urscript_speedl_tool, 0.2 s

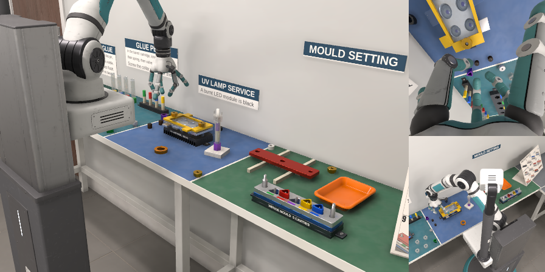R -159 471 1648, 0 100 0, -86 0 50, 35, tips 0 -25 146, 111 -36 131, 15 21 146, -15 20 146, -112 -36 129. Base. Camera 633, 0 37 93, 100 -1 0

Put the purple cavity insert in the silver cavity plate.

speedl(in_tool([-0.219, 0.176, 0.018, 0.00, 0.01, -0.47]), a=5)
rq_move(199)
set_thumb([0.000, 0.000, 0.000])
set_index([0.000, 0.000, 0.000])
set_middle([0.000, 0.000, 0.000])
set_ring([0.000, 0.000, 0.000])
set_little([0.000, 0.000, 0.000])
set_base([0.000, 0.000, 0.00])
